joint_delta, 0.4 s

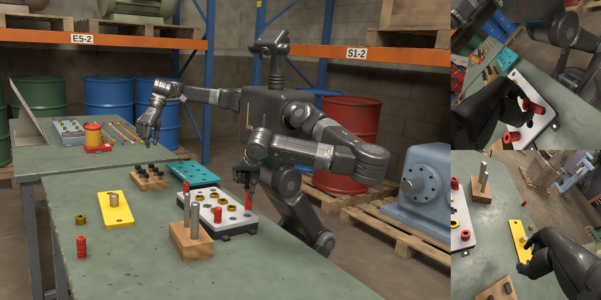R joints 93 51 -82 113 -100 65 -155, 460 -132 217, 0 -1 -100, 77 64 -1, 20, tips 15 22 124, 15 71 126, 7 43 74, -10 40 66, -21 39 60. L joints 34 78 -34 130 113 -76 -60, 255 242 129, 0 0 -100, 24 97 0, 9, tips 15 -30 124, 15 -63 126, 7 -45 63, -10 -43 56, -22 -42 51. Torso joints 334. Base. Camera 903 1186 589, -49 -83 -27, -87 49 5

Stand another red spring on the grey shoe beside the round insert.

R500500500500500500500499t500499500i500500500m500500500r500500500l500500499 L475501487497479524481491t501486496i502514496m500500500r500500500l501500501 B500500500
